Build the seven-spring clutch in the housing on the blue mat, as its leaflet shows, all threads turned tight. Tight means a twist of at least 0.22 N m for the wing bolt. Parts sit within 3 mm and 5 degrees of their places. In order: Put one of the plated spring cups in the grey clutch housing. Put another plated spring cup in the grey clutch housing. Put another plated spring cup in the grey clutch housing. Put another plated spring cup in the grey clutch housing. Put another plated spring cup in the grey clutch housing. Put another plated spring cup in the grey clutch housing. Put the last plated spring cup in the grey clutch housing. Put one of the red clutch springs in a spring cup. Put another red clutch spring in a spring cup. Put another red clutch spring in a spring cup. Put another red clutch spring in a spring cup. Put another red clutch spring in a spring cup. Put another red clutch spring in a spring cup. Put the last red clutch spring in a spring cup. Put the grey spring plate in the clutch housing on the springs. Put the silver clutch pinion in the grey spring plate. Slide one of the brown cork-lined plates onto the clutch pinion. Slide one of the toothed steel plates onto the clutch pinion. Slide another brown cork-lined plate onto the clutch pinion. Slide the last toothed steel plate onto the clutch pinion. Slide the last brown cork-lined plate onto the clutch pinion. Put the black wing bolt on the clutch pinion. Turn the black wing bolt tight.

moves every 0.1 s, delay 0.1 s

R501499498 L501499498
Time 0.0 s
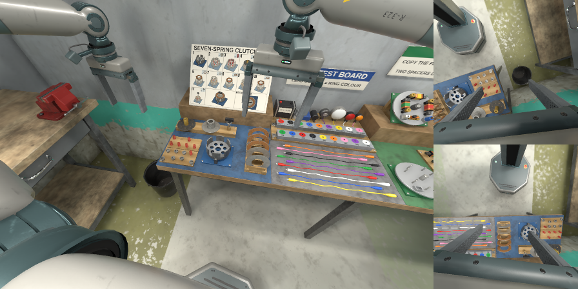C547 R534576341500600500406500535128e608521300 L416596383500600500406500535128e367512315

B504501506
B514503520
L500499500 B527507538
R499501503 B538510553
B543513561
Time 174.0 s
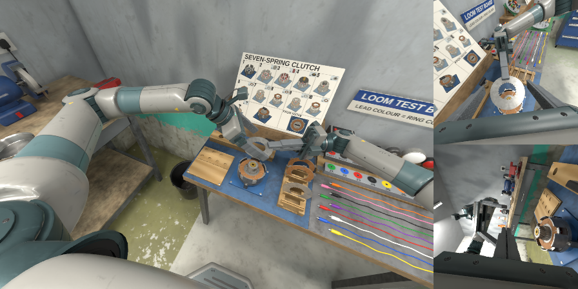C547 R543610348400500492500600500001e636589274 L537606348570571506508500400117e406572352

L502508496
L502508496
hold
hold
hold
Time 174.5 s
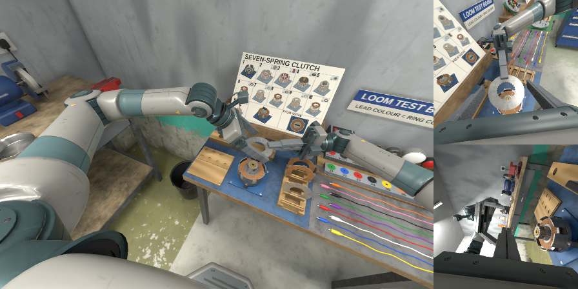C547 R543610348400500492500600500001e636589274 L537608347570571506508500400117e406574351

L500499499500501500475
hold
L500499499
hold
hold
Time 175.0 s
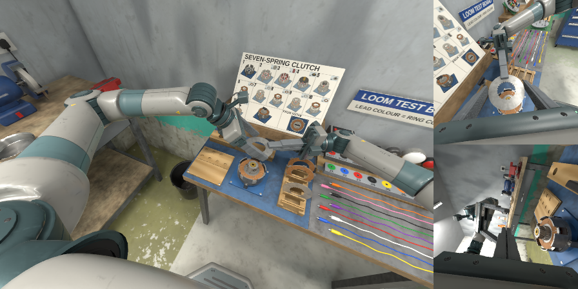C547 R543610348400500492500600500001e636589274 L537608347570571505508500400100e406574351

hold
hold
R500499499500500500517
hold
hold
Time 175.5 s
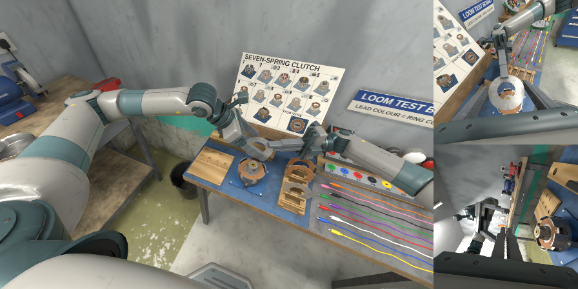C547 R544610348400500492500600500018e636589274 L537608347570571505508500400100e406574351

hold
R500499499
R507499499
R515499500501500500500
R525500500504499497500
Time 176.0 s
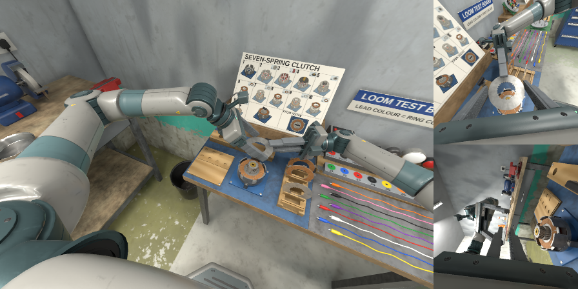C547 R544610348400500492500600500018e636589274 L537608347570571505508500400100e406574351

R531501500508497493500
R532503499513496489500
R530504498516494486500 L500500499
R528505496518494485500 L499507499
R526505494519493484500 L499515499
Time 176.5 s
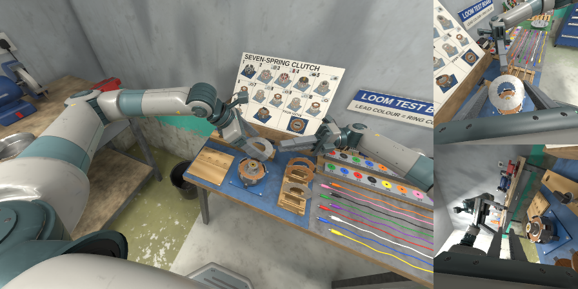C547 R555611348401512488511599513018e638584274 L537609347570571505508500400100e406574351

R526505492520493483500 L499527499
R525506491520493483500 L499535499
R525506490520493483500 L499541499501499500500e497523493
R525507489520493483500 L498543499
R524506489520493483500e513476490 L499539499
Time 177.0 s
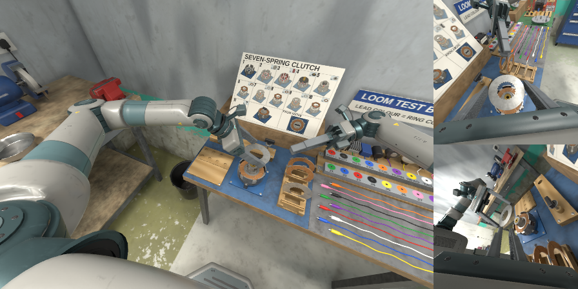C547 R565613345408536486529587539018e642576272 L537620347570571505508500400100e406580349

R525506489520493483500 L499533499
R525506489519493483500 L499526499
R525506489519494483500 L499521499
R525506490519493483500 L499513499
R525505490520493483500
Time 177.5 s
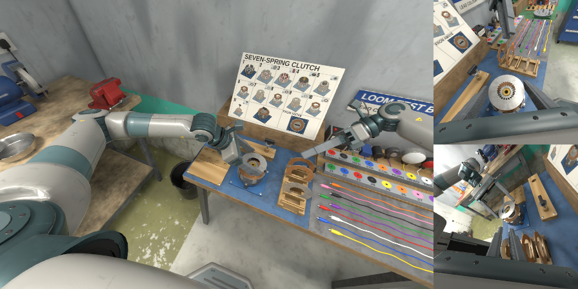C547 R575616342419559491541566562018e648567266 L537632347570571506508500400100e405587347

R525505490520493483500
R525504491520493483500
R525505491519494483500
R525506492519493483500
R523510492519493483500
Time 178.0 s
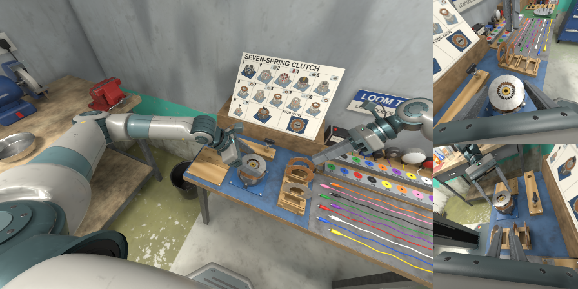C547 R585618338435576502547538580018e654561257 L537633347570571506508500400100e405588347

R520515494520493484500
R513521497519494484500
R506525501518494485500e504501489
R498526503513495488500
R493523505509497493500
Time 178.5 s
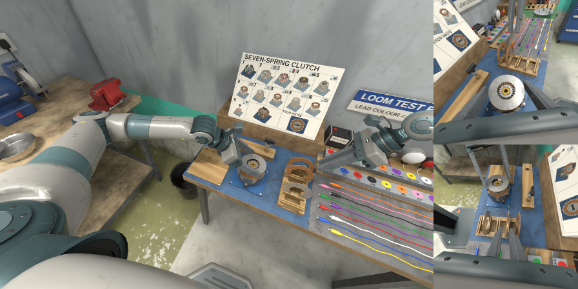C547 R591626337451586518544507589018e657560248 L537633347570571506508500400100e404588347

R493516503
R495508502
hold
hold
hold
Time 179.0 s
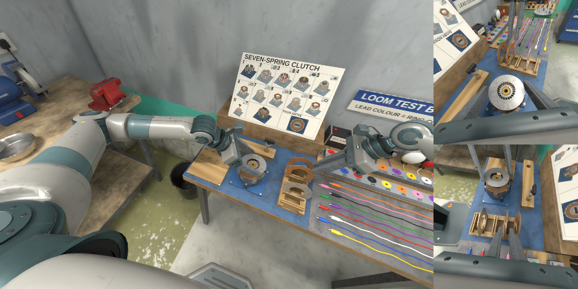C547 R589631339455586522543500590018e657561248 L537633347570571506508500400100e405588347

hold
hold
hold
R499499499
hold
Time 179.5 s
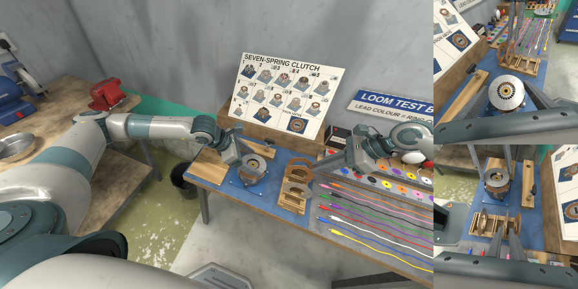C547 R589631339455586522543500590018e657561248 L537633347570571506508500400100e405588347

hold
L499500500
L500502500
L500505500
L500506499
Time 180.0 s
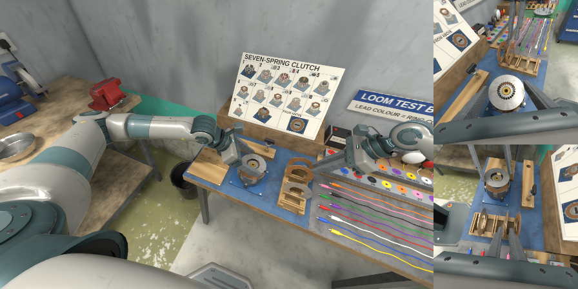C547 R589631339455586522543500590018e657561248 L537634347570571506508500400100e405588347

L499507499
L499507499
L499507499
L499507499
L499507499
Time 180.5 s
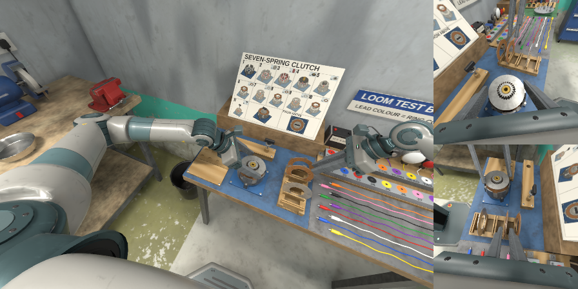C547 R589631339455586522543500590018e657561248 L537636347570571506508500400100e405590346

L499506499
L499506499
L500506499
L500507499
L500507500
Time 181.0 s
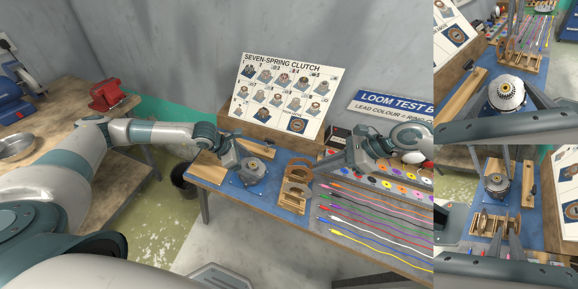C547 R589631339455586522543500590018e657561248 L537639347570571506508500400100e405591345

L499506499
hold
L499501499
hold
hold
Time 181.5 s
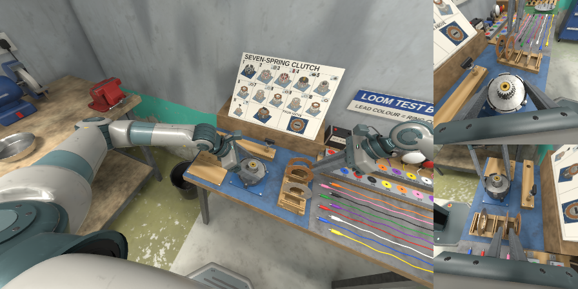C547 R589631339455586522543500590018e657561248 L537641347570571506508500400100e405593345

R496505501 L500500500500500500512
R493511503
R490516504
R489517504 L499498499
R492512502 L499491499
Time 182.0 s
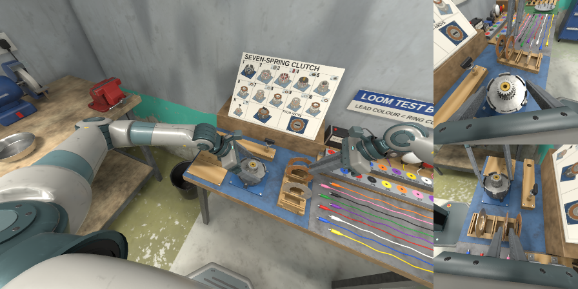C547 R587634340455586522543500590018e656563250 L537641348570571506508500400112e405593345

R495507501500500500482 L499482499500500500503
L499467499
L499454499500500500512
L500440499e502466514
R499498499 L499432500
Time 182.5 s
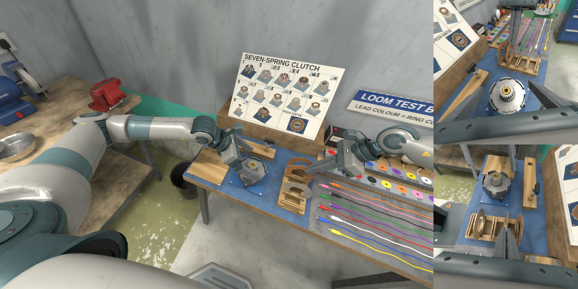C547 R586637340454586522543500590002e656564251 L537632348570571506508500400127e405589346

R499492499 L499430500
R499484499 L499434500
R499470500499500501500 L499446500
R500460500497501502500 L499459499
R500458501492503506500e498482509 L499475499
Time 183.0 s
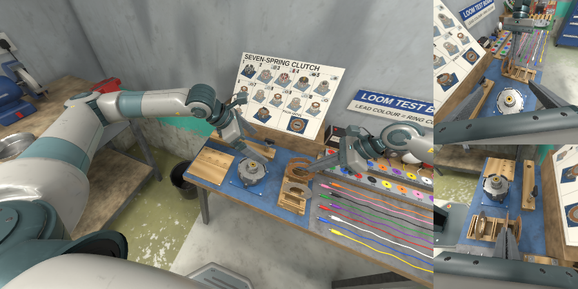C547 R586632340454586521543500590002e656563251 L537608348570571506508500400127e406575351

R500460502487504510500
R499465502484505514500
R497468503482506516500
R495471503482506516500
R491472503482506516500
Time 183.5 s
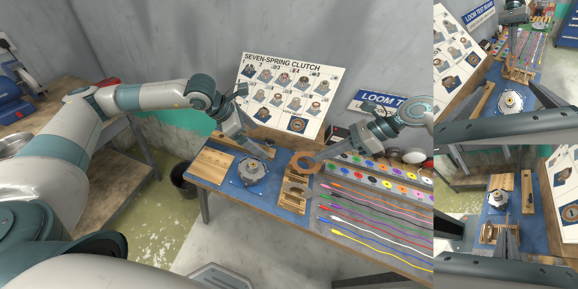C547 R586618341443582509547523586002e655558254 L537603348570571506508500400127e406571352

R488475503482506516500
R485478503481506516500
R481482503481506516500
R479485503481506516500
R476489503482507516500
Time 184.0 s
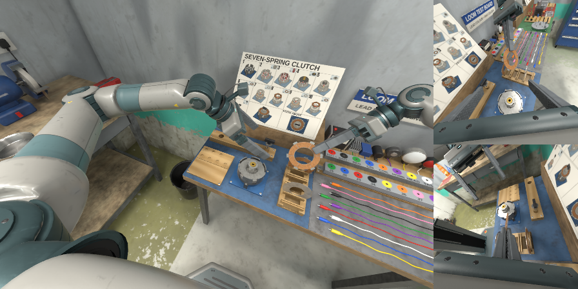C547 R581609343427568496545552572002e651559262 L537603348570571506508500400127e406571352

R475492502482507516500
R473496502482507516500
R473498502481506516500
R472499502481506516500
R472500502481506516500e487520513
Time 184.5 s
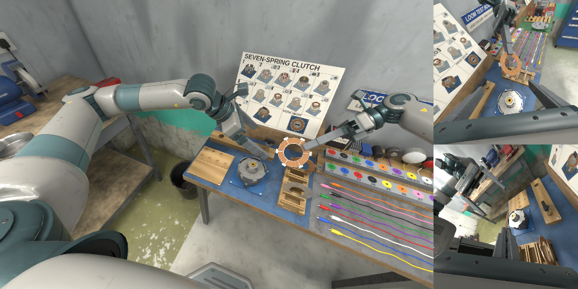C547 R571607344414550488537577553002e647565268 L537603348570571506508500400127e406571352

R471500501482506516500e488521510
R472500501482507516500e488524510
R472501501482507516500
R472501502481507516500
R471501502481506516500
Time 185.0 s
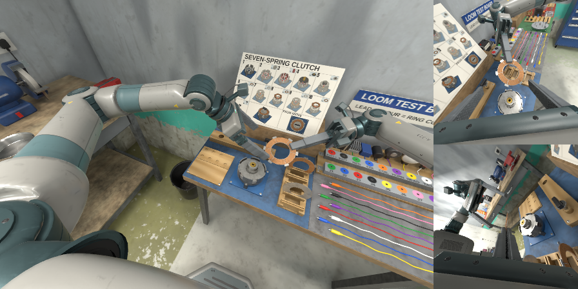C547 R561608345405527486522593529002e643574271 L537603348570571506508500400127e406572352

R470502503481506516500
R468502504482506515500
R467503505484506514500
R468502505488505511500 L500502498
R472501505492503507500 L500504499
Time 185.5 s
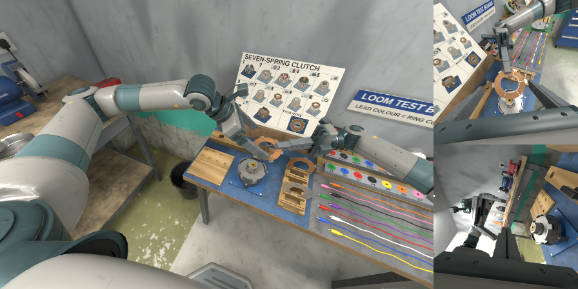C547 R549609346401505490504600505002e638585273 L537604348570571506508500400127e406572352

R481500504 L500507498
L499507499
R496499500
hold
L500500499
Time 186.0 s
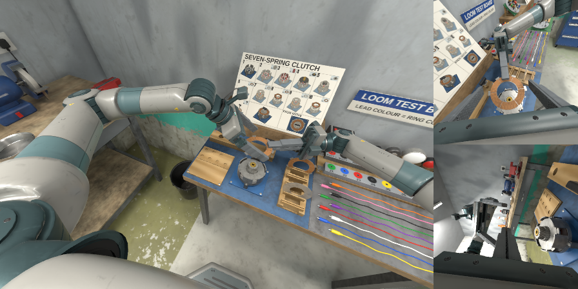C547 R543610348400500492500600500002e635589274 L537606348570571506508500400127e406573351

hold
hold
hold
hold
hold
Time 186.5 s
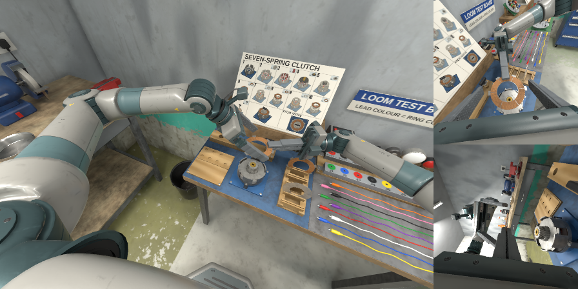C547 R543610348400500492500600500002e635589274 L537606348570571506508500400127e406573351

R500499498
hold
hold
L501503497
L502507495
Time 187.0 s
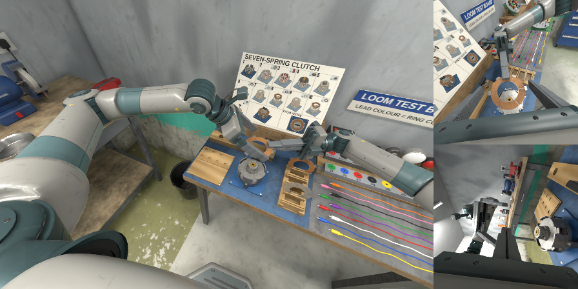C547 R543610348400500492500600500002e636589274 L537606348570571506508500400127e406573351

L502507495
hold
hold
hold
L500500499500500500476
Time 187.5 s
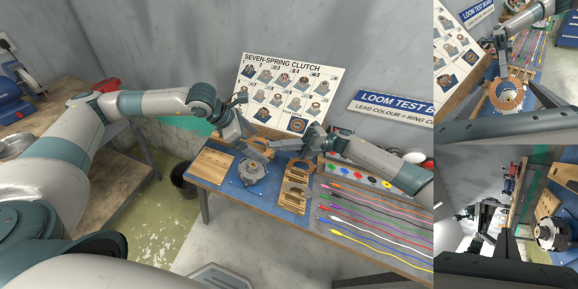C547 R543610348400500492500600500002e635589274 L537608347570571506508500400127e407575351

hold
hold
hold
R500498499
hold
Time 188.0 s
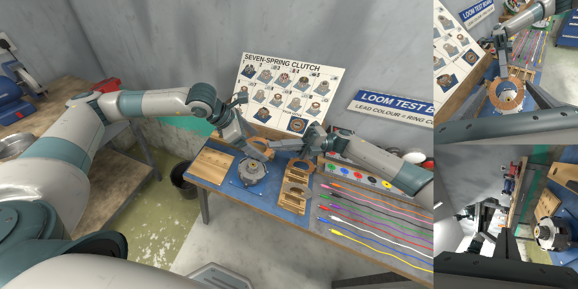C547 R543610348400500492500600500002e635589274 L537608347570571506508500400111e407575351

L500499499500500500490
hold
hold
hold
hold
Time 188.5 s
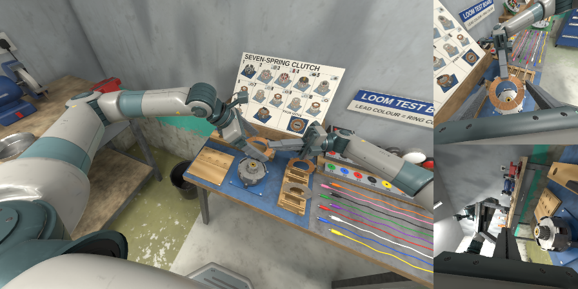C547 R544610348400500492500600500002e636589274 L537608347571571506508500400111e407575351

R500499499500500500516
hold
hold
hold
R503499499
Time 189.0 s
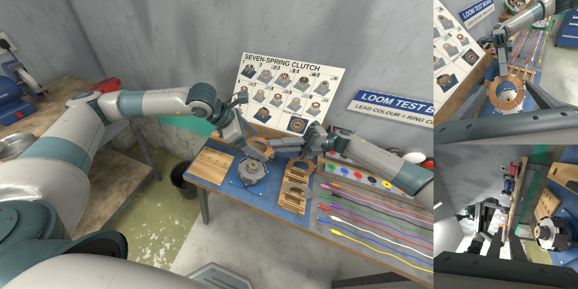C547 R544609348400500492500600500018e636589274 L537608347570571506508500400111e407575351

R510499499
R520499500503499498500
R530500500506498495500
R534502499511497492500e506482503
R534504495514495488500e508478502 Le499497500
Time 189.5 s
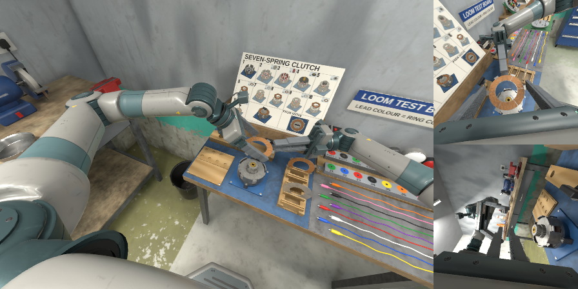C547 R550610348400503491503600503018e636588274 L537608347570571506508500400111e407575351

R530505491517494485500 L499503498
R527505486519493484500 L499509499
R524506483520493483500 L499520498
R521507479520493483500 L499529499
R519506478520493483500 L499536499
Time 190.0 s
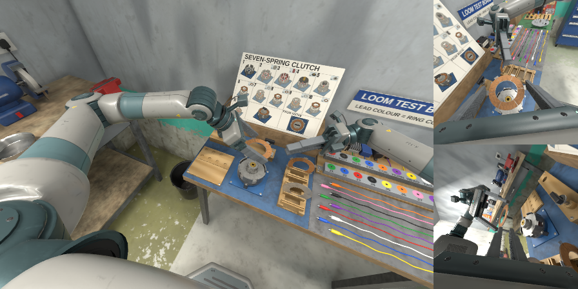C547 R561612344404524486520594526018e641579272 L537612347570571506508500400111e406576351

R518506477519493483500 L499540499
R518506477519493483500 L499542499
R518506476519493483500 L499542500e498523492
R517506477520493483500 L499539499e498521492
R517506477520493483500 L499534499e498515494
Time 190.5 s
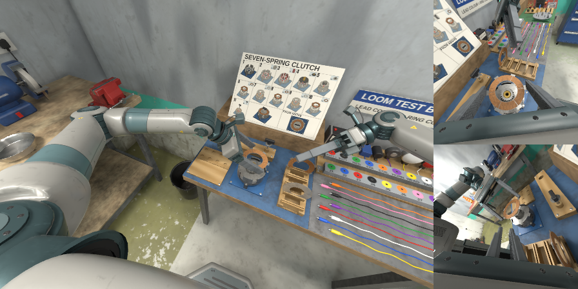C547 R568615336413548488536578551018e648571264 L537627347570571505508500400111e405585348

R518505477520493483500 L499527499e499514494
R518505477519493484500 L499522499e500510496
R519505478519493484500 L499515499e500509497
R518505478519493484500 L499509499
R518505478520493483500e513482470
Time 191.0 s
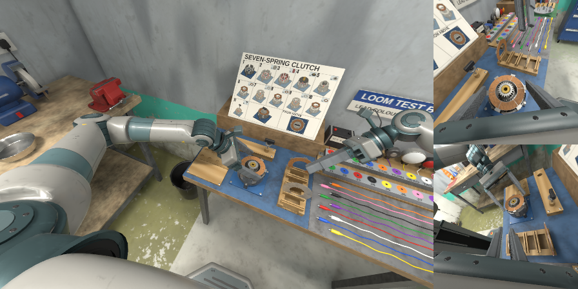C547 R575617328427568496545553572018e655564253 L537637347570571506508500400111e404590346

R518505479520494483500
R517507479520494483500
R515511481519493483500
R510517484519493484500
R503524490518493484500
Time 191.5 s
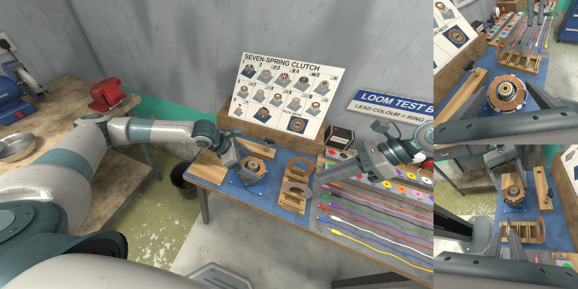C547 R581620320444582510547521586018e660558240 L537638347570571506508500400111e404590346

R497527496516495487500
R492525500511496491500
R492520502
R493512502
hold
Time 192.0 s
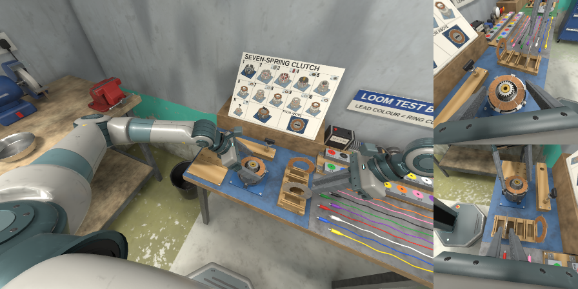C547 R581630319454586521543500590018e661560236 L537638348570571506508500400111e404590346

hold
hold
hold
hold
hold
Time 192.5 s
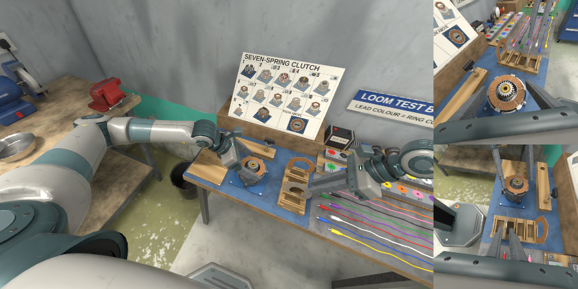C547 R580630320454586521543500590018e660561237 L537638347570571506508500400111e404590346

hold
hold
L499500500
L500502500
L500504500
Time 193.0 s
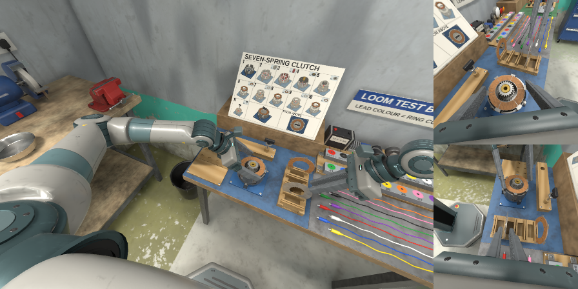C547 R580630320454586521543500590018e660561237 L537638348570571506508500400111e404590346

L500505500
L499505499
L499505499
L499505499
L499505499
